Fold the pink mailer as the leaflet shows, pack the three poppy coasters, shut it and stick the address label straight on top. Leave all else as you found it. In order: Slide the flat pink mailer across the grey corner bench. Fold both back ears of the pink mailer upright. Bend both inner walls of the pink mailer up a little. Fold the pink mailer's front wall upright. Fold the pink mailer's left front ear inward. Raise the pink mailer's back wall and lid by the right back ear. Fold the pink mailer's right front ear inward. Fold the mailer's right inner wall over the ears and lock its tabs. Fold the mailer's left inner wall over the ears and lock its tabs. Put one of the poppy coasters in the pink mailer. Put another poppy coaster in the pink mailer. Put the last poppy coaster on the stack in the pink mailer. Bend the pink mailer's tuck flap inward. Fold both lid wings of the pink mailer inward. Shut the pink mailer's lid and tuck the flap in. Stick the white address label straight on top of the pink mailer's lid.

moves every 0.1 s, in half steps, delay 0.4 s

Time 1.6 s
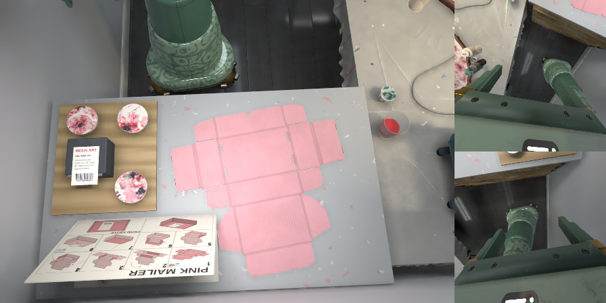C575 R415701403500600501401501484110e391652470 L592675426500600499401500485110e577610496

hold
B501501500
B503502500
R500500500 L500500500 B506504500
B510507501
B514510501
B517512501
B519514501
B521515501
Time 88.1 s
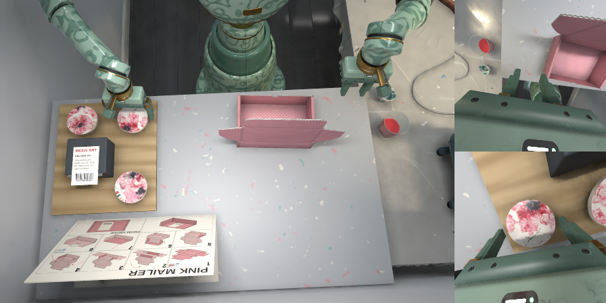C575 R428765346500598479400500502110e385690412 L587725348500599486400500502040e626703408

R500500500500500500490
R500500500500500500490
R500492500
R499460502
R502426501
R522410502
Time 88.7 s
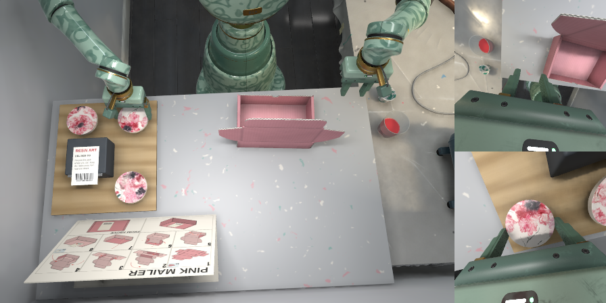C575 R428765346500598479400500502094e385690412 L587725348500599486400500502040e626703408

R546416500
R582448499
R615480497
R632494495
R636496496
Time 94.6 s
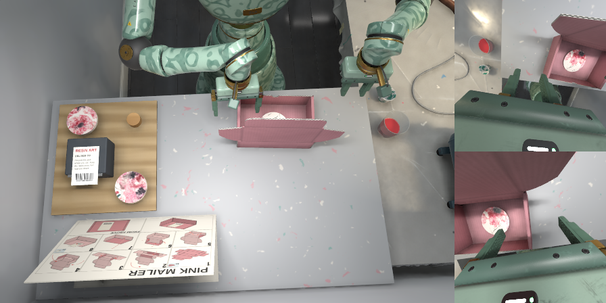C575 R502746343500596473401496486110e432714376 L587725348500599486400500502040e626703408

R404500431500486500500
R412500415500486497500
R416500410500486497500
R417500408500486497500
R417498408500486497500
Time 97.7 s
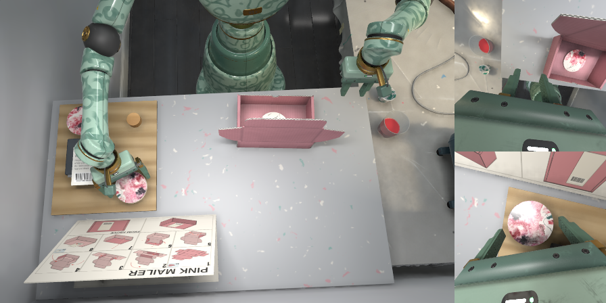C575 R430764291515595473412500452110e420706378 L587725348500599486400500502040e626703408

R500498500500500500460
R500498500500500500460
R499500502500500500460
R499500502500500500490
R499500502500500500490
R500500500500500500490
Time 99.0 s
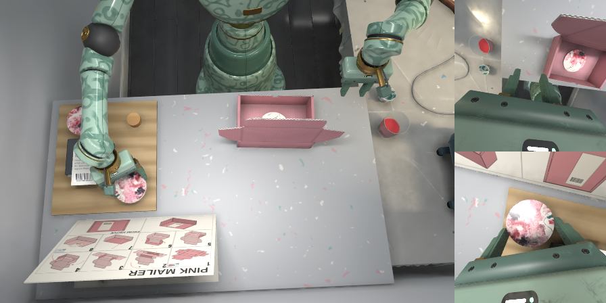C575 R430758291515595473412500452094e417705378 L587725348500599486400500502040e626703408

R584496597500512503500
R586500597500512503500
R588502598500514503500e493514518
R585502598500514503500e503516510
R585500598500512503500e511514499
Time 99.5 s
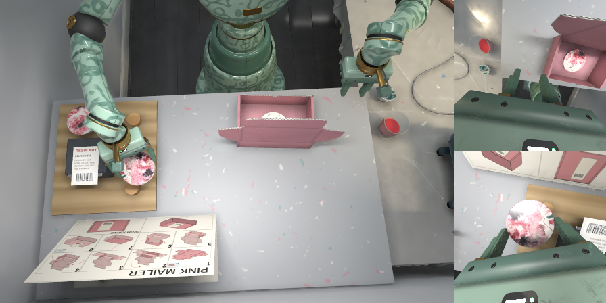C575 R441745304511595471409497458094e409705386 L587725348500599486400500502040e626703408

R591500595500514503500e527516486
R596500584502514501500
R607500565500514500500
R619500536500514497500
R630498514501516496500
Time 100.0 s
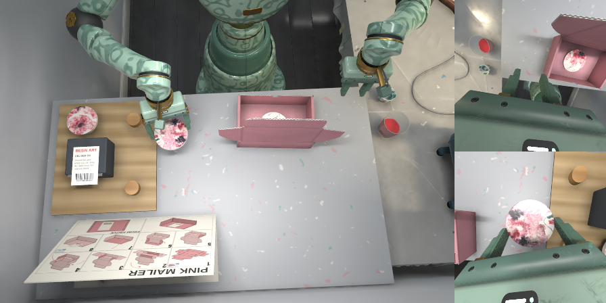C575 R464745330503595469405494470094e407709390 L587725348500599486400500502040e626703408

R631498502499514494500e619512449
R631496499499514494500e622510462
R629496498501514493500e622504472
R629498498499514492500e623498480
R629498498498514493500e624496492
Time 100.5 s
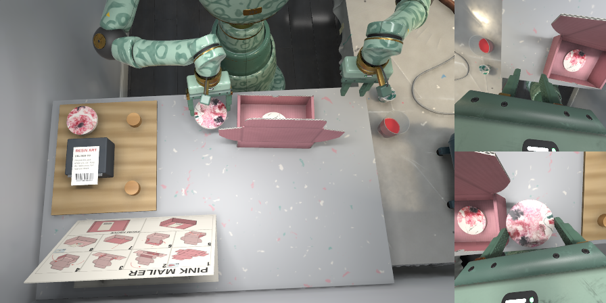C575 R497745343499595470401494485094e434713375 L587725348500599486400500502040e626703408

R611512499499512494500
R577536500499508494500
R540542501498504496500
R513522500
hold
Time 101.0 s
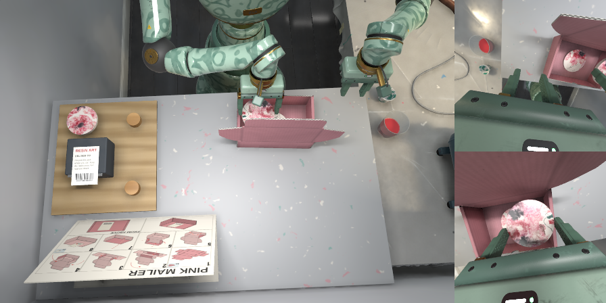C575 R528745343499595470400498497094e461713371 L587725348500599486400500502040e626703408

R500500500
hold
hold
R499530502
R498560503
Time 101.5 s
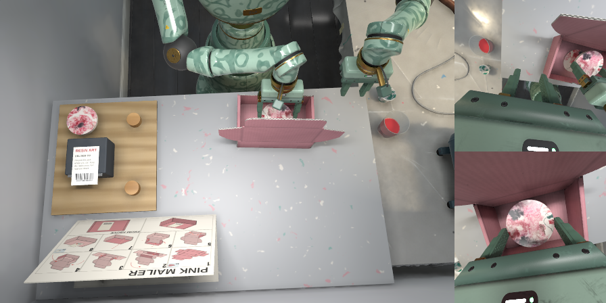C575 R539751342500595469400500501094e470715373 L587725348500599486400500502040e626703408

R496570502
R497566500
R499552502
R502534501
R502516501
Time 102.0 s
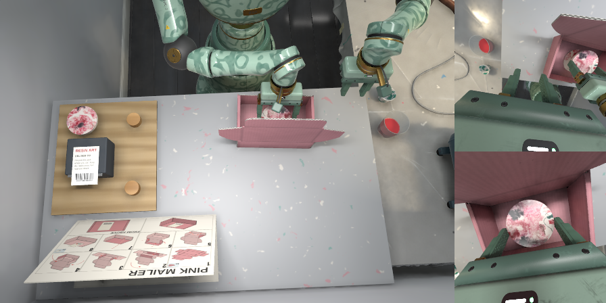C575 R539760343500595469400500501094e470719376 L587725348500599486400500502040e626703408

R499510502
hold
hold
R499512502503502500516
hold
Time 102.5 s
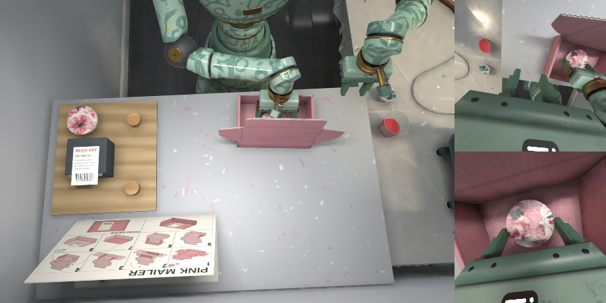C575 R539769342500595468400500501094e470721378 L587725349500599486400500502040e626703408

hold
hold
R499490502
R499456502
R499422502
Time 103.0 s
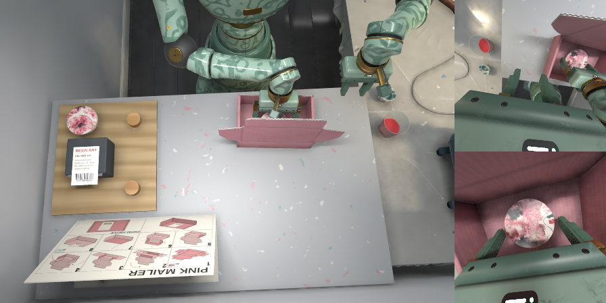C575 R539771342500595469400500502110e470721378 L587725348500599486400500502040e626703408

R496406502e500470477
R486408502
R448428502497500500500
R408456503496500502500
R382480503496500502500
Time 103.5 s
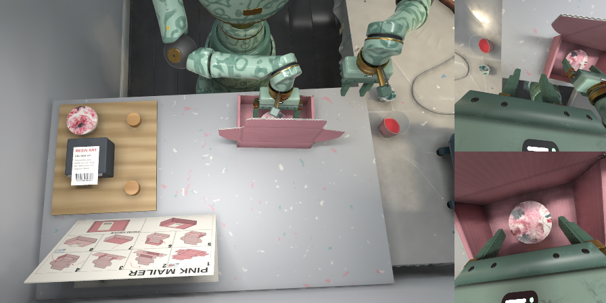C575 R539762343500595469400500502110e470720377 L587725348500599486400500502040e626703408

R372494503494500501500
R371500505494500501500e376506524
R373498506496500502500e380502535
R371498505496500502500e380494545
R369500503496502502500
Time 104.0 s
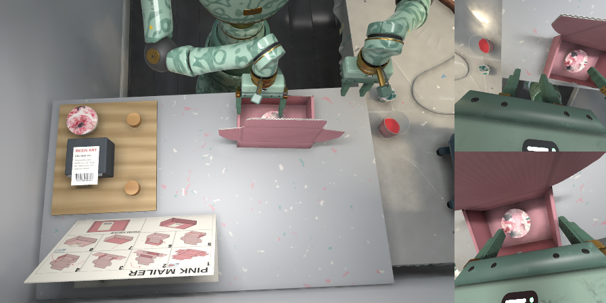C575 R523746343500594466400501501110e454716373 L587725348500599486400500502040e626703408

R371500505496502502500
R371500505496500502500
R372500503
R372500503
R372500503
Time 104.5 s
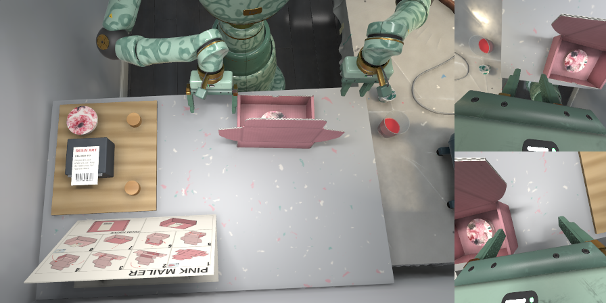C575 R485746344500592461400501502110e415713386 L587725348500599486400500502040e626703408

R374500502
R375500503500502500500
R375498503
R376498501
R375498500
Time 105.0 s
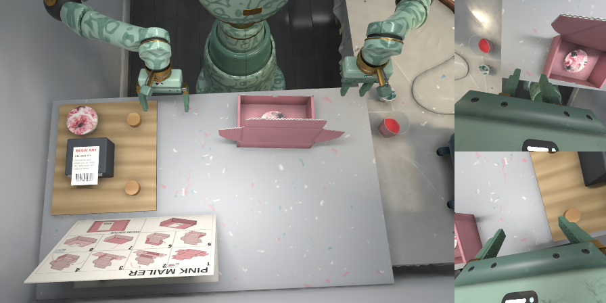C575 R454746345500592460400500501110e392698403 L587725348500599486400500502040e626703408

R374498502
R375498503
R378500503
R386508502
R420532501
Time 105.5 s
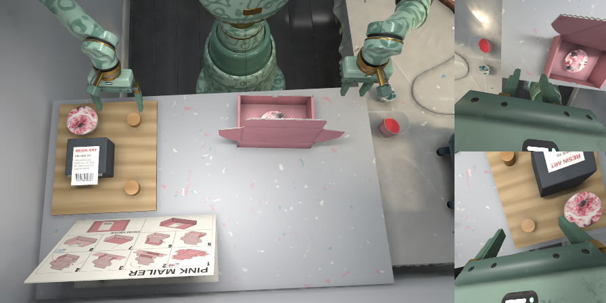C575 R420746345499591460400500502110e381660417 L587725349500599486400500502040e626703408

R459552500
R486542502
R497516500
hold
hold
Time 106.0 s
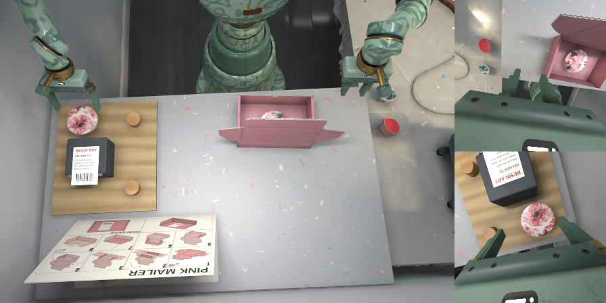C575 R390751345500591459400501502110e383651419 L587725349500599486400500502040e626703408

R498514496
R495530491
R495534493
R497530498
R500528500
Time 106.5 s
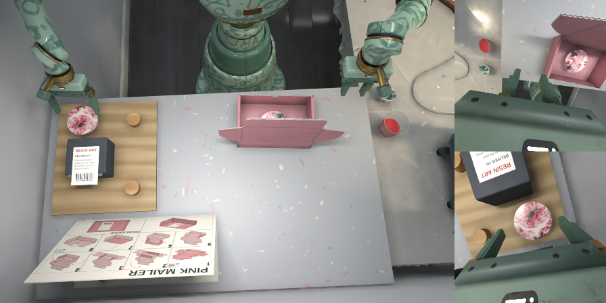C575 R388755345499591459400500502110e382654419 L587725348500599486400500502040e626703408

R502524501
R502514501
hold
R500500500
hold
